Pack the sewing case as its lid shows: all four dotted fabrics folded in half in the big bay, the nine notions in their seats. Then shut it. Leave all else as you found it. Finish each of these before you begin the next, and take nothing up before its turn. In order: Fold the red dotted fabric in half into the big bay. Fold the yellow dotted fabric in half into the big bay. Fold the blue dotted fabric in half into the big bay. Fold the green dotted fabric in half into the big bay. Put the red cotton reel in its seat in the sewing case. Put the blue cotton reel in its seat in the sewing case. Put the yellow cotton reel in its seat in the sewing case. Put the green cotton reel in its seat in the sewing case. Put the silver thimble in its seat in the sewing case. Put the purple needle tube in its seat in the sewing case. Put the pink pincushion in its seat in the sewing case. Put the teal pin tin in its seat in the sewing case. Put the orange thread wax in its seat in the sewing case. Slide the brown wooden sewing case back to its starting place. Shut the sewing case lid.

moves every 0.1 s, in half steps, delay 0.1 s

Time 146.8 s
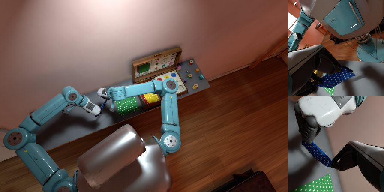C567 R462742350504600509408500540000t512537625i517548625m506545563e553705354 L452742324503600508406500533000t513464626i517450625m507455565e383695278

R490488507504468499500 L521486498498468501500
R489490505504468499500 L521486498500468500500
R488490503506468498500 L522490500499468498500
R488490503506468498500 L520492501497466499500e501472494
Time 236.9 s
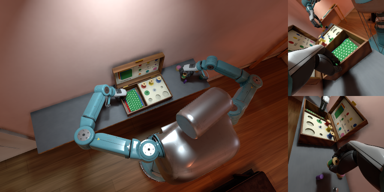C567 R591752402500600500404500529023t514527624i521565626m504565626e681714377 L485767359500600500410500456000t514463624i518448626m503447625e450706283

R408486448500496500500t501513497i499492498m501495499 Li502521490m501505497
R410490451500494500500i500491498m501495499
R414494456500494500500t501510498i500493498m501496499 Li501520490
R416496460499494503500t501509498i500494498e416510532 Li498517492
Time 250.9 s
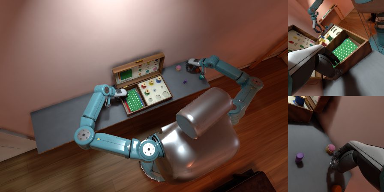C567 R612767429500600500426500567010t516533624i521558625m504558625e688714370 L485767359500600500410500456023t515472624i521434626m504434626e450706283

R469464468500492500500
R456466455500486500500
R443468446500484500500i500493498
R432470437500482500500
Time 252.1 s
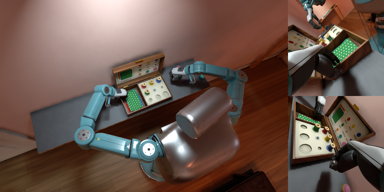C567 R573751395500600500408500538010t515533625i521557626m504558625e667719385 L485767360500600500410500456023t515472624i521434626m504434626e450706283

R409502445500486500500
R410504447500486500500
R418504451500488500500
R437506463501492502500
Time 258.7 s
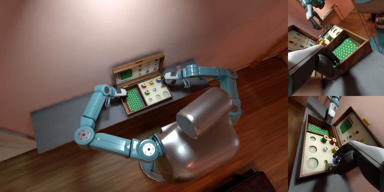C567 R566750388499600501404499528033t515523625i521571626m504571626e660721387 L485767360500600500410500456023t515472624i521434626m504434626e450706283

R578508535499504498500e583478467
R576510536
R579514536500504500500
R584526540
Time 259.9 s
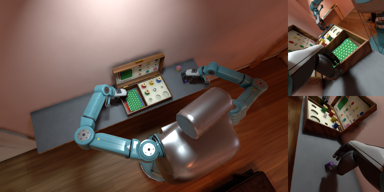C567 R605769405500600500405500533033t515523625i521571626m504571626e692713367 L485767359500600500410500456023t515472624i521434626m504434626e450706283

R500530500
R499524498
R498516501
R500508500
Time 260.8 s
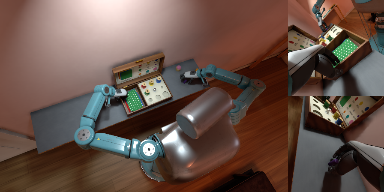C567 R605774405500600500406500533031t515524625i521569626m504570626e691715367 L485767360500600500410500456023t515472624i521434626m504434626e450706283

Rt500507499i500492499m500494499
Rt500505499i500492499m500494499
Rt500504500m500494500
Ri500495500
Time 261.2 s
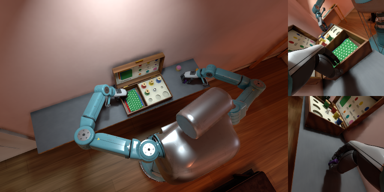C567 R605774405500600500406500533014t515532624i521559625m504562625e691715367 L485767360500600500410500456023t515472624i521434626m504434626e450706283

Rt500503500i500495500m500495500
Rt499500500i499500500m500495500
Ri500501500m500495500
Rt500503499i500497499m500500499
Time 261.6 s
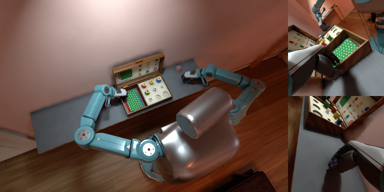C567 R605774405500600500406500533011t515531625i521558626m504557626e691715367 L485767359500600500410500456023t515472624i521434626m504434626e450706283

Rt501509498i500494499m500499499
hold
Rm501498499
Ri499495498m501497499
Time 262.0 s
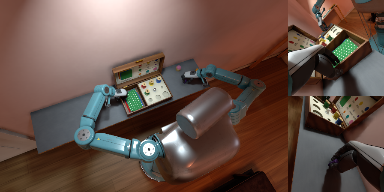C567 R605774405500600500406500533009t515534624i521556626m504558626e691715367 L485767359500600500410500456023t515472624i521434626m504434626e450706283

Rt501508498i499494498
hold
hold
R500484500m500497498
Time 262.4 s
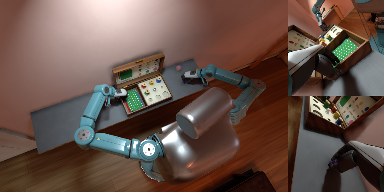C567 R605774405500600500406500533008t515533625i521556626m504558626e691715367 L485767359500600500410500456023t515472624i521434626m504434626e450706283

R498464501t501509497
R497448499
R493440497
R487444494
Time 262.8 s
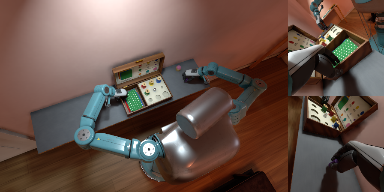C567 R604767405500600500406500533008t515534624i521556626m504558625e691713367 L485767359500600500410500456023t515472624i521434626m504434626e450706283

R477450491i500493498
R453458480500498500500t501509497i500493497
R432462470500496500500e460512541
R413468462500494500500t501510497
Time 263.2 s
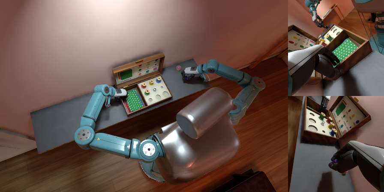C567 R595756401500600500405500531008t515534624i522555625m504558625e686713372 L485767359500600500410500456023t515472624i521434626m504434626e450706283

R403472458500494500500
R401482455501494502500
R404490456501496502500
R402496457500494500500
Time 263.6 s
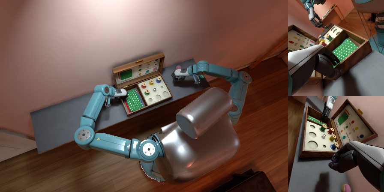C567 R575751392500600500404500528008t515534624i522555625m504558625e669719384 L485766359500600500410500456023t515472624i521434626m504434626e450706283

R403500458500494500500
R421504468
R448508479501498502500
R472518490
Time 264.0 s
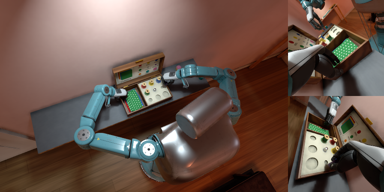C567 R559752385500600501403500525008t515534624i522555625m504558625e652723389 L485767359500600500410500456023t515472624i521434626m504434626e450706283

R485530495
R492532498
R497528499
hold
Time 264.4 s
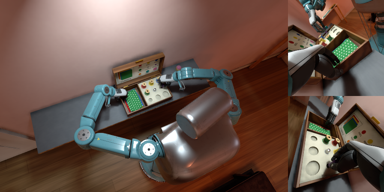C567 R556758385500600501403500525008t515534624i522555625m504558625e650727388 L485767360500600500410500456023t515472624i521434626m504434626e450706283

R501504502
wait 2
R498502501
R499502503
R499502503
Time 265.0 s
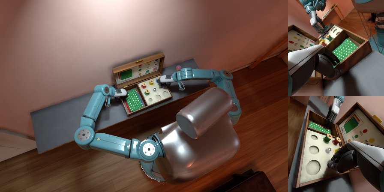C567 R556759385500600501403500525008t515534624i522555625m504558625e650727388 L485767359500600500410500456023t515472624i521434626m504434626e450706283

R499504503
R500506500
R500508500
R500510500
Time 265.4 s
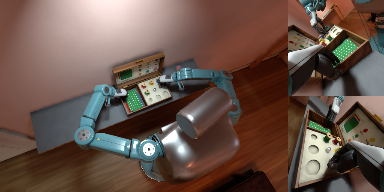C567 R556760385500600501403500525008t515534624i522555625m504558625e651728388 L485767359500600500410500456023t515472624i521434626m504434626e450706283

R500512500
R500510500
R500508500
Rt502510498
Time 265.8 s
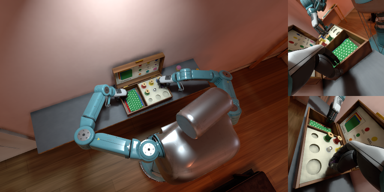C567 R556762385500600501403500525008t515534624i522555625m504558625e651729387 L485767360500600500410500456023t515472624i521434626m504434626e450706283

hold
hold
hold
Rt501508498i499495498
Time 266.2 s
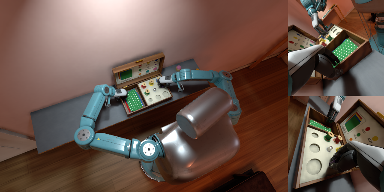C567 R556762385500600501403500525008t516534625i522555625m504558625e651729387 L485767359500600500410500456023t515472624i521434626m504434626e450706283

Rt500503499i500498499m500499499
Rt500499500i500501500m500501500
Rt500499500i500501500m500501500
Rt500498500i500502500m500502500
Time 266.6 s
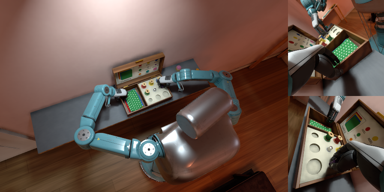C567 R556762385500600501403500525011t516532625i522557625m504559625e651729387 L485767359500600500410500456023t515472624i521434626m504434626e450706283

Rt500498500i500502500m500503500
Rt500495500i500507500m500506500
Rt500495500i500509500m500507500
Ri499507500
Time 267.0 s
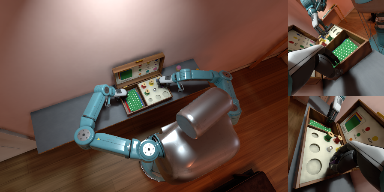C567 R556762385500600501403500525021t515528625i522563625m504565625e651729387 L485767359500600500410500456023t515472624i521434626m504434626e450706283

hold
hold
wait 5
R500492500
R500482500
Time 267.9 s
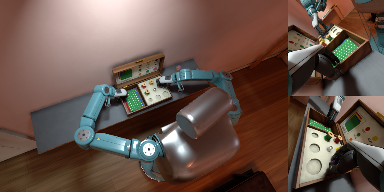C567 R556762385500600501403500525026t515526625i521567625m504567625e651728388 L485767360500600500410500456023t515472624i521434626m504434626e450706283

R500472500
R500464500e497476509
R506460501
R513460501
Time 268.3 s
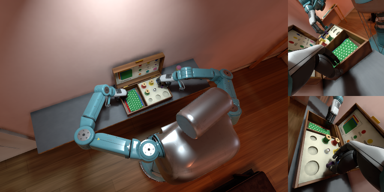C567 R557755385500600501403499525026t515526625i521567625m504567625e650724389 L485766360500600500410500456023t515472624i521434626m504434626e450706283

R518466502
R518476502
R511486502
hold
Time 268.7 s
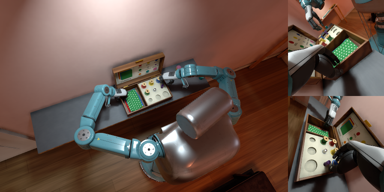C567 R560749386500600501403499525026t515526625i521567625m504567625e653722389 L485767360500600500410500456023t515472624i521434626m504434626e450706283

hold
hold
R516500513500496500500t500495500i500505500m500505500
R533502528502492499500t500490500i500511500m500510500
R550504546502488499500t500485500i500515500m500515500
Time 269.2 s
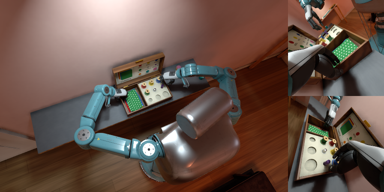C567 R562749388500600501403500523031t515524625i521570625m504570625e657721388 L485767359500600500410500456023t515472624i521434626m504434626e450706283

R559506557504486499500m500511500
R562508565504486499500
R560508566504486499500
R556510566502484499500
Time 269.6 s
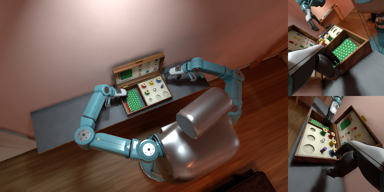C567 R574750400500600504401499513057t515511625i521583625m504583625e668719384 L485766359500600500410500456023t515472624i521434626m504434626e450706283

R552512568502484499500
R550514572504484499500
R551516577504482499500
R548522581504482499500
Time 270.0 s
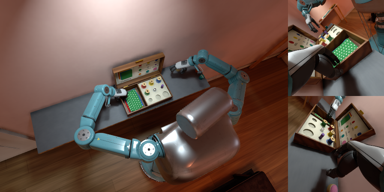C567 R585753415500600506400499502057t515511625i521583625m504583625e672718382 L485767359500600500410500456023t515472624i521434626m504434626e450706283

R544528581502484499500
R532534570502486499500
R520540559
R509554542502496499500
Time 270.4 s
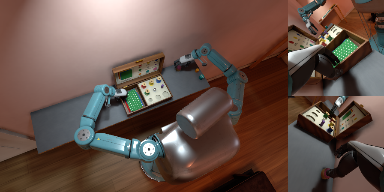C567 R593759430499600506400499491057t515511625i521583625m504583625e667721384 L485767360500600500410500456023t515472624i521434626m504434626e450706283

R504562528e482518502
R502558513e490514499
R501548504
R500538500
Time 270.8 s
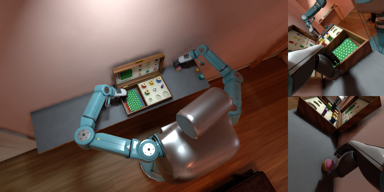C567 R594771436499600506401500490057t515511625i521583625m504583625e664724384 L485766360500600500410500456023t515472624i521434626m504434626e450706283

R500530500
R499518498
R499508498
R500502500
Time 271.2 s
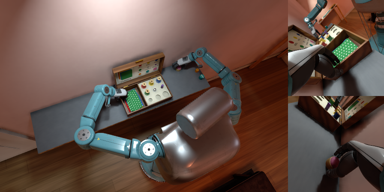C567 R594776436499600507401500490057t515511625i521583625m504583625e664726384 L485767360500600500410500456023t515472624i521434626m504434626e450706283

hold
hold
Rt500504500i500497500m500497500
Rt500510500i500492500m500492500
Rt500513500i500488500m500488500
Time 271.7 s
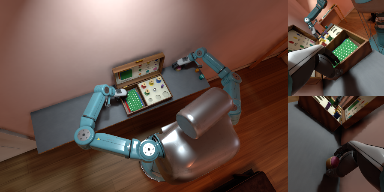C567 R594776436499600507401500490054t515513625i521581625m504581625e664726384 L485767359500600500410500456023t515472624i521434626m504434626e450706283

Rt500512500i500488500m500488500
Rt500502499i500498500m500499500
Rt500506498i500497499m500500499
R500502500t501511497i500495498m500499498
